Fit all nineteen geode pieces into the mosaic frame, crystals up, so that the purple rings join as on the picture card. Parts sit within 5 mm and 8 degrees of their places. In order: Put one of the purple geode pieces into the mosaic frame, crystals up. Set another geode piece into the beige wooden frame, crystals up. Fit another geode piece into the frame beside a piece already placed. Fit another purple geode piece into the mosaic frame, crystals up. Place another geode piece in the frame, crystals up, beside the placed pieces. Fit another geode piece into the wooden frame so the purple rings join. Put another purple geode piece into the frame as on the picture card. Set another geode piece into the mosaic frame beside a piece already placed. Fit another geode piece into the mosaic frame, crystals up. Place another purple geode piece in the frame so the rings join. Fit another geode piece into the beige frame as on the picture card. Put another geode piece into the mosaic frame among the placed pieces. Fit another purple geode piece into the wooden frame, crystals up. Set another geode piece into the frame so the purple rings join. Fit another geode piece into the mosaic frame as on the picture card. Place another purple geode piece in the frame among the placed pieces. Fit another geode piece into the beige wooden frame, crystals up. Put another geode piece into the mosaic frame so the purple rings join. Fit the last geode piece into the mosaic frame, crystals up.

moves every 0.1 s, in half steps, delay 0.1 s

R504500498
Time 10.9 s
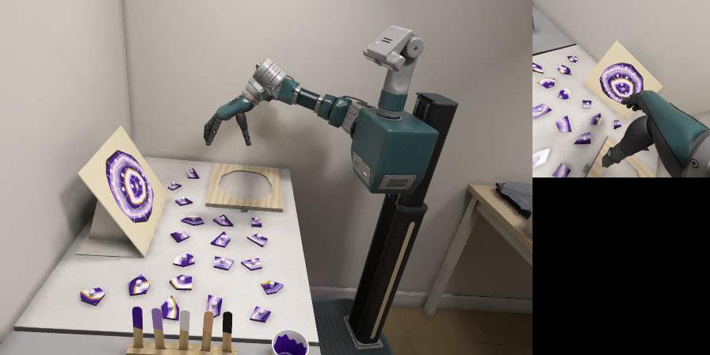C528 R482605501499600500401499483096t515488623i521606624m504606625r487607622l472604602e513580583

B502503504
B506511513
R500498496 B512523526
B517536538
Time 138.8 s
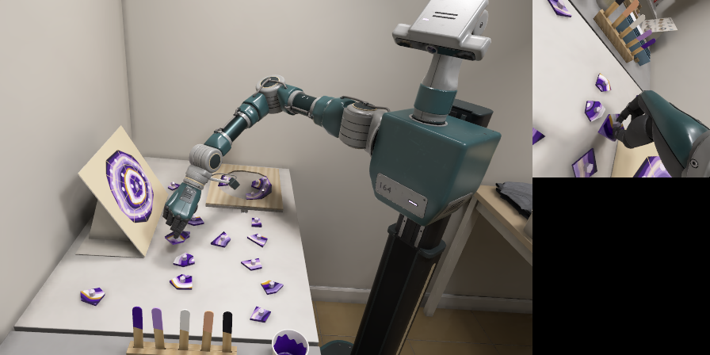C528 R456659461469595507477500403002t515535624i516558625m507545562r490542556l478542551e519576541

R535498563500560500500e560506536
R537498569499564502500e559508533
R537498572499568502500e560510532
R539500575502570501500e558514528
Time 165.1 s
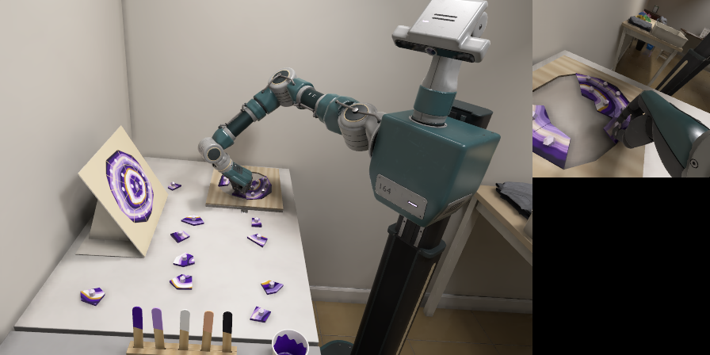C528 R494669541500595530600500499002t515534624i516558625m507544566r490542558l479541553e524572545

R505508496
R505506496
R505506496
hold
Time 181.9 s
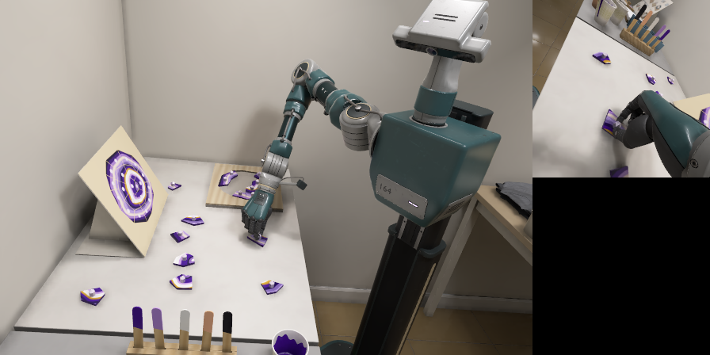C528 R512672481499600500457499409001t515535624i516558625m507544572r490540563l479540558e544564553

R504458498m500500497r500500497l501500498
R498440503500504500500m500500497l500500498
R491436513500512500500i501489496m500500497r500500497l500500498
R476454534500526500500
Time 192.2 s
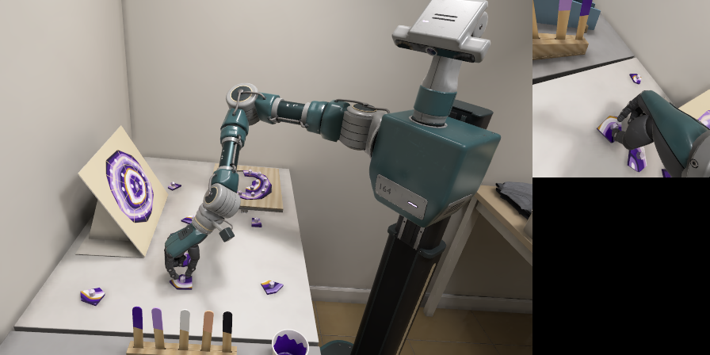C528 R463672430501600500408500460004t515533624i516561625m506543574r490540566l479539560e493580510

R503510499t500504500i501495500
R503504499t500501500i500499500
Rt501505498i501495498m500500499r500500499l500500499
Rt501510496i502491496m500500497r500500497l500500497
Rt501512496i502488496
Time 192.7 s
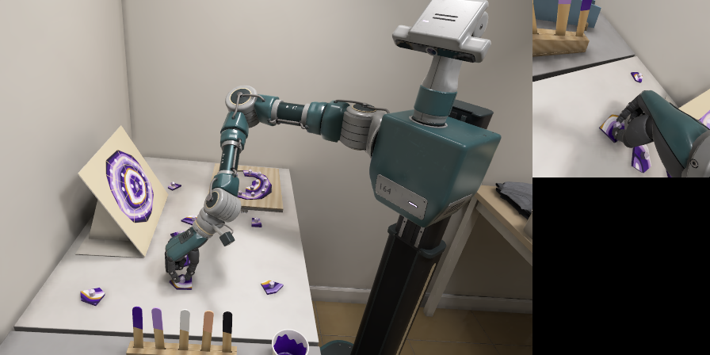C528 R463673430500600500408500460002t515535624i516558625m506544573r490540565l479540559e493581510

R503498499i502490496m500500497r500500497
R503480499i501490497m500500497r500500497l501501498
R503458502m500500497l501501498
R503438507500504500500m500500497r500500497l501501498
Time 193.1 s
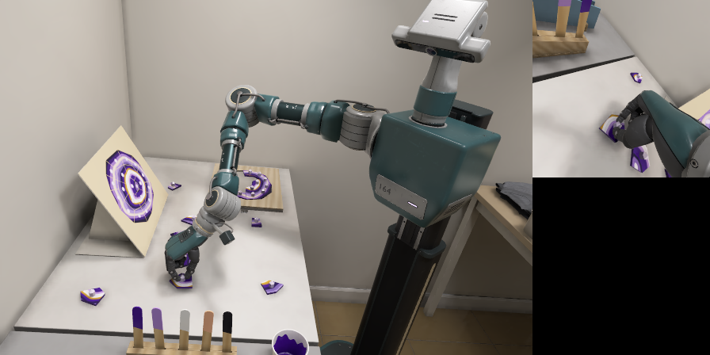C528 R463669430500600500408500460001t515535624i516558625m506544569r490540561l479540556e494579511

R507432514500508500500m500500497r500500497l500500498e513472528
R513450535502522501500
R520474558502538501500i502489496m500500497r500501497l500500498
R527490584500554500500
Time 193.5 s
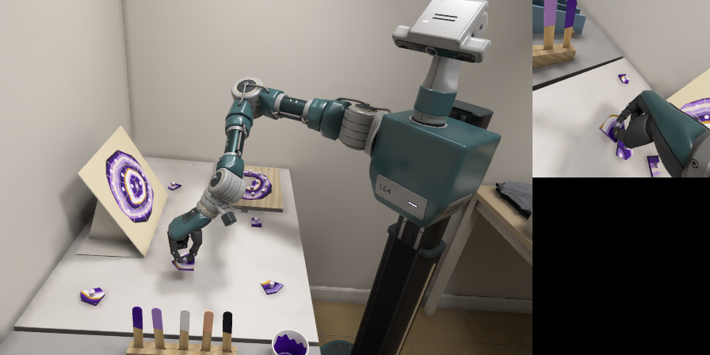C528 R465659437500600500403500475001t515535624i516558625m506544566r490540558l479540553e498576518

R530496600500564500500m500500497l500501498
R532500609500568500500
R532500609500568500500m500501498r499501499
R532500609502570501500
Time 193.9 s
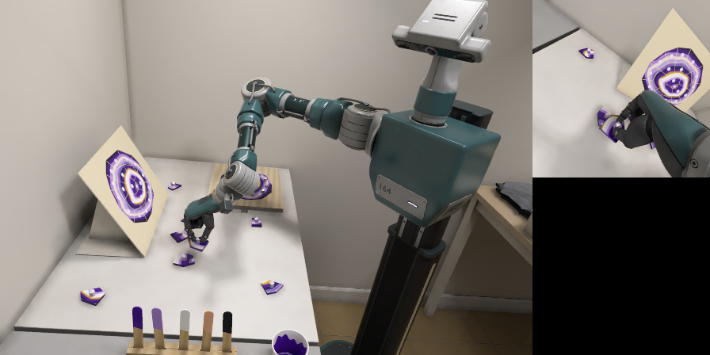C528 R471659459500600499402500522001t515535624i516558625m506544563r490541557l478541552e506577529

R534500610503570499500
R534500610501570498500r500502499
R534500610500572500500
R534500610502572501500
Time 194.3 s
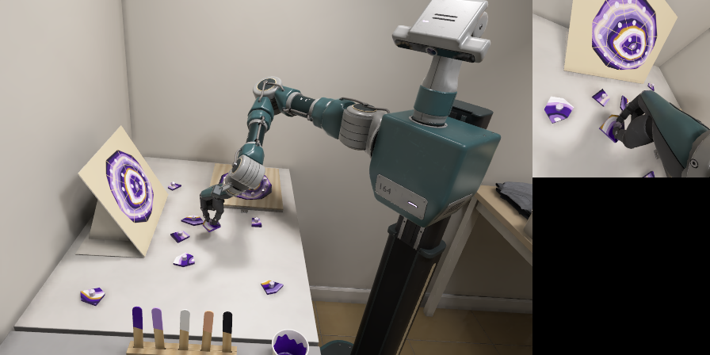C528 R477659482500600499426500567001t515535624i516558625m506545563r490543556l478541551e515578538

R534500610503570499500
R532500609501570498500e562500540
R532500609500570500500e567504541
R534500610500570500500e569508537
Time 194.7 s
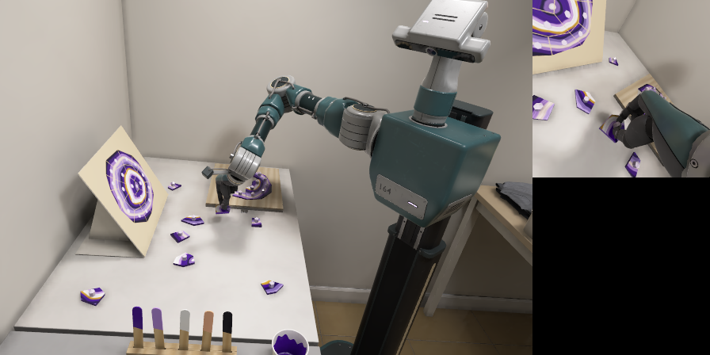C528 R484659505500600499468501595001t515535624i516558625m506545563r490543556l478541551e527578547

R534500610500570500500e570504535
R535498608500570500500e565504528
R533498607503570499500e561510523
R533498607501568498500e559512519
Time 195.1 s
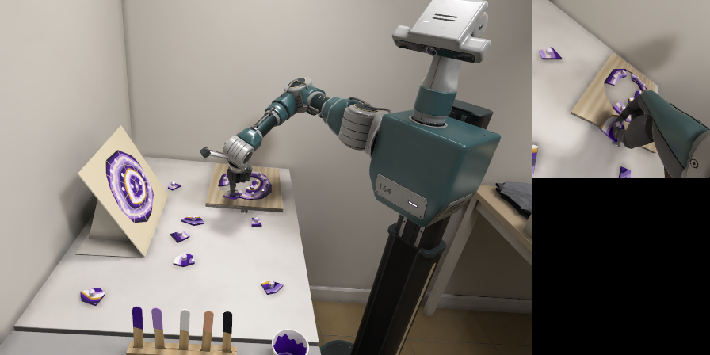C528 R490659528500600499519501598001t515535624i516558625m506545563r490543556l478541551e541579553

R532500609500568500500
R534498610500570500500
R532498609502570501500t502511496i501490496
R532498606501568498500e518494505
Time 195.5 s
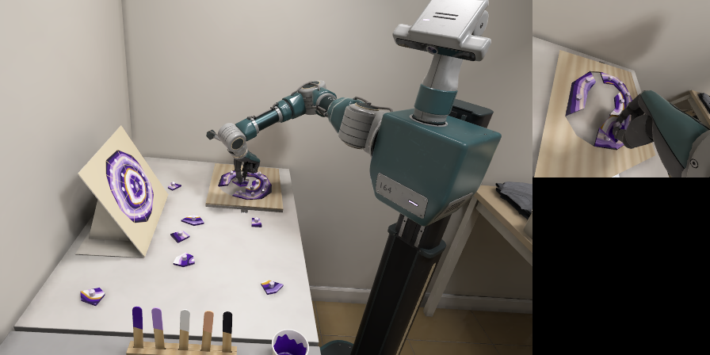C528 R497660551500600499564501577001t515535624i516558625m506545563r490543556l478541551e552581556

R529500602501566498500e512492503
R526504593502560501500
R523512579502552501500
R517522551500534500500
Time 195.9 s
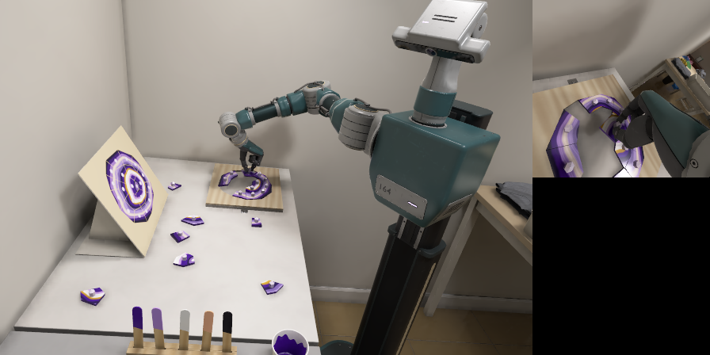C528 R502661571500600499591501542001t516535624i516558625m506545563r490543556l478541551e554580557

R509530527500518500500
R503528509503508499500
R502522501
R499512497
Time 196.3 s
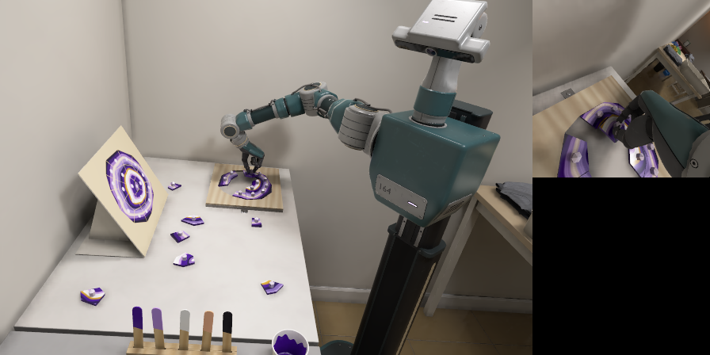C528 R503667575500600499594500533001t516535624i516558625m506545563r490543556l478541551e552582556

hold
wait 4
R500498496
hold
R500500496
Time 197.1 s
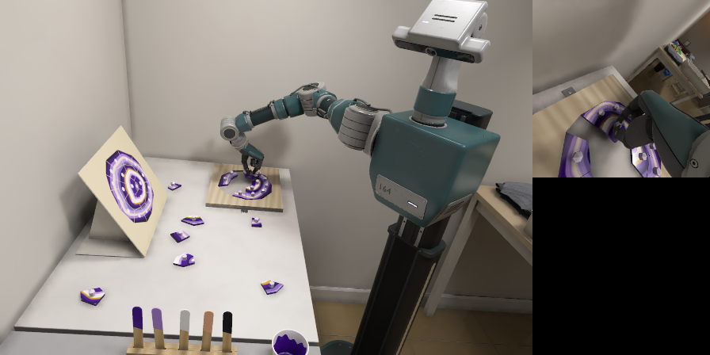C528 R503668575500600500594500534001t516535624i516558625m506545563r490543556l478541551e551582556

hold
hold
hold
R501500498500496500500
R499504497
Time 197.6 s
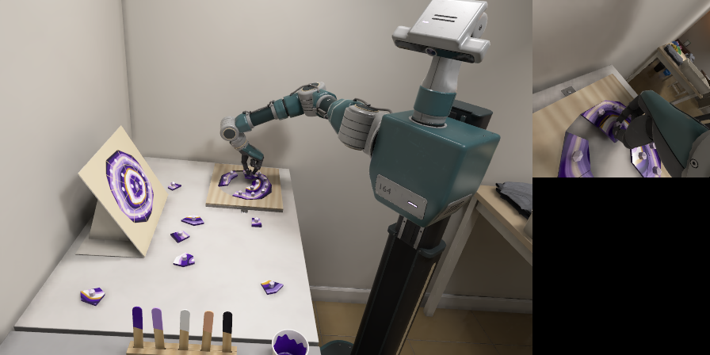C528 R503668575500600500594500534001t516535624i516558625m506545563r490543556l478541551e551582556

R500508496500496500500
R499510497
R503510499499500502500
R506508499500502500500
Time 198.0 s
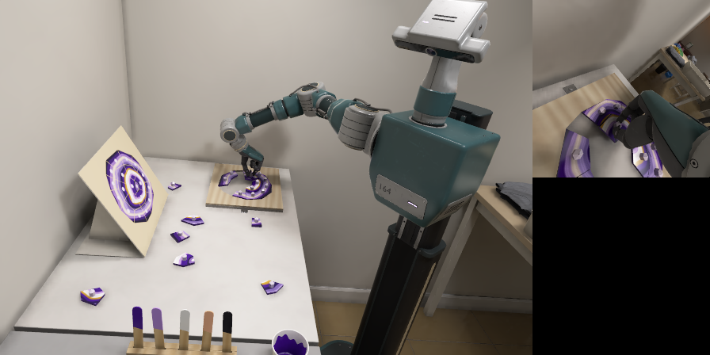C528 R503670575500600499593500536001t516535624i516558625m506545563r490543556l478541551e550582556

R506506499500502500500
R504506498500502500500
hold
hold
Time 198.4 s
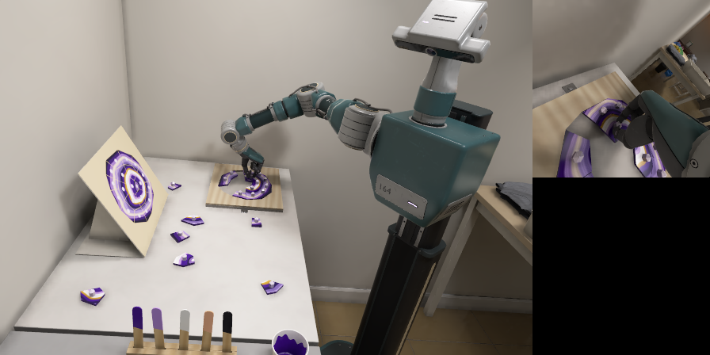C528 R504671575500600499594500535002t516535624i516558625m506545563r490543556l478541551e550582556

R501498498
hold
hold
hold
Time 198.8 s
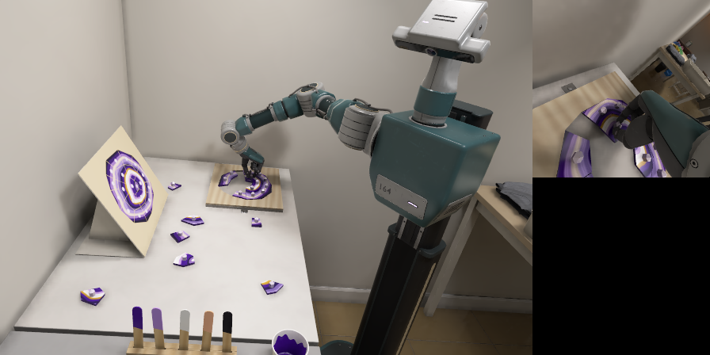C528 R504671575500600499594500535002t516535624i516557625m506545563r490543556l478541551e550582556

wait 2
Rt501506499i501495499
R501496498t500501500i500499500
R499494497t500499500i500501500
R499494497t500498500i500501500
R501492498t500498499i500502499
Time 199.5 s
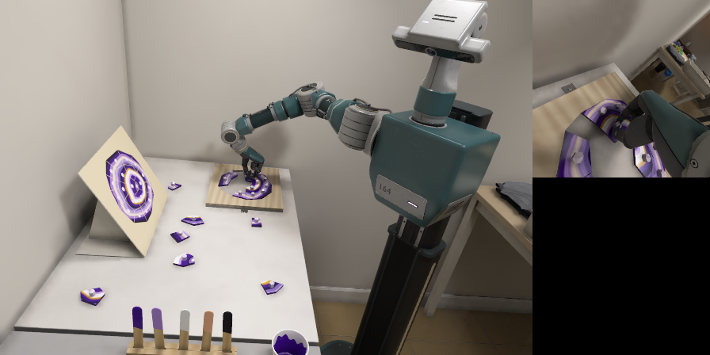C528 R504671575500600499594500535004t515533624i516559625m506545563r490543556l478541551e550582556

R501490498
R501480498t500499500
R499468497t500499501i499502501m500500502r500499502l500499503
R498456492500496500500t500498501i499503501m500499507r500498506
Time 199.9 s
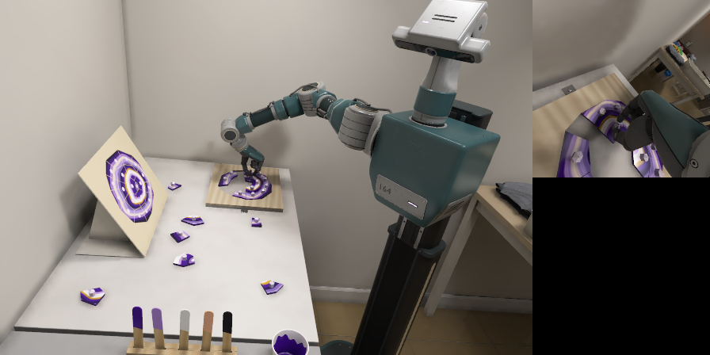C528 R504668575500600499594500535006t515532624i516561624m506545563r490543556l478541551e552581556

R496452481503490499500m500499505r500498504
R486466455504478498500m500499507r500498506l501498503
R475482432504464498500m500500505r500499505l501498503
R465494403505448496500m500500505l501499503
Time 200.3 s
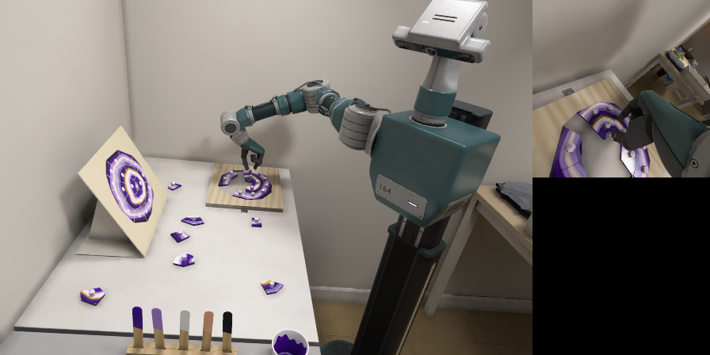C528 R502660571500600501591500542009t515530624i515564625m506544569r490541561l478540555e553579557

R458498385508436495500e447494487
R455500374507432493500m500500502r500500502l500500502e434500481
R455500374505432492500r500500501e425502476
R455500374505432492500
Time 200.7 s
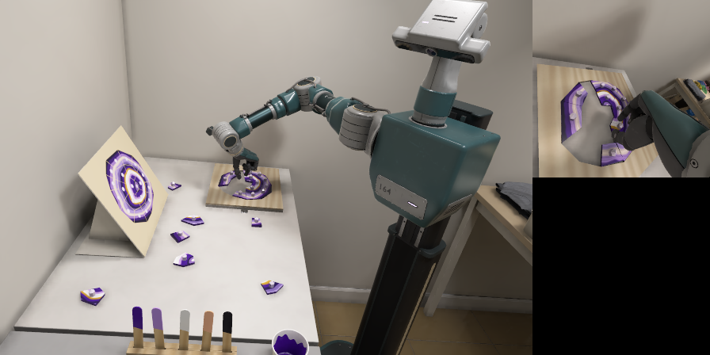C528 R493659546503600506560493580009t515530624i515564625m506543574r490540566l479539558e540577553

R457500375506432490500
R457500375505432489500
R457500375505432489500
R457498375503432488500
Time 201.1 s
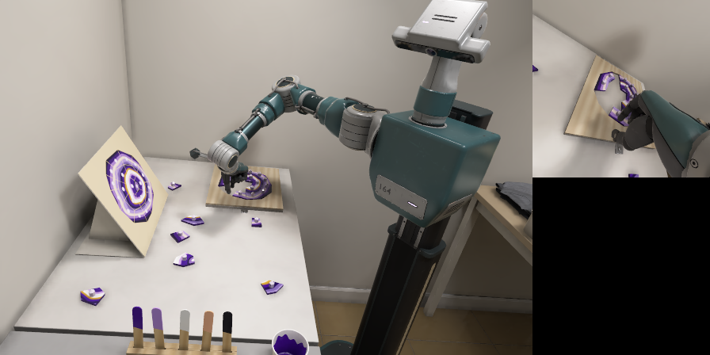C528 R484659520505599513514486598009t515530624i515564625m506543574r490540566l479539559e520577542

R458498373503434485500
R460498374503434485500
R459500376503434485500e429500426
R459500376501432484500e437496424
